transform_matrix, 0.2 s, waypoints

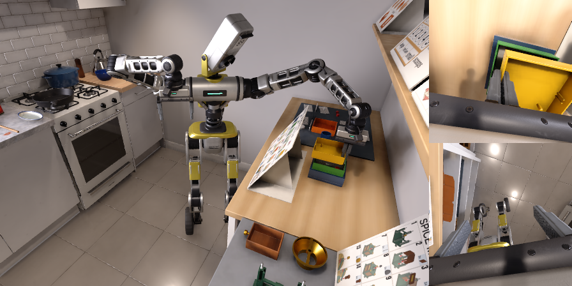R 365 -173 1185, 0 0 -100, 0 -100 0, 110. L 441 543 1016, 0 0 -100, -52 -85 -1, 2. Base. Camera 1286 -83 1632, -84 6 -53, 7 100 0
right matrix: 1.000 0.001 0.001 0.365 0.001 -1.000 0.001 -0.173 0.001 -0.001 -1.000 1.185; gripper: 0.110
left matrix: 0.852 -0.523 0.002 0.441 -0.523 -0.852 0.005 0.543 -0.001 -0.005 -1.000 1.016; gripper: 0.002
base: 0.000 0.000 0.000

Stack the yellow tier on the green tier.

right matrix: 1.000 0.001 0.001 0.364 0.001 -1.000 0.001 -0.173 0.001 -0.001 -1.000 1.185
left matrix: 0.850 -0.527 0.003 0.442 -0.527 -0.850 0.002 0.542 0.001 -0.003 -1.000 1.016; gripper: 0.000
